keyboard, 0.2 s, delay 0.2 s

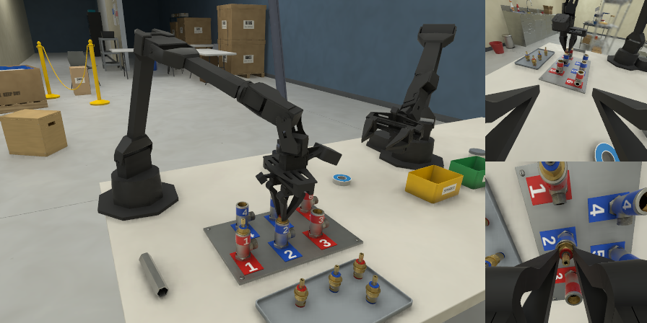R 86 355 595, 0 100 0, -35 0 94, 16. L 349 281 826, -70 37 -60, -67 -6 74, 66. Camera 440, 0 37 93, 100 0 0

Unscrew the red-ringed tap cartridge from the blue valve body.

R> a1 q24 x5
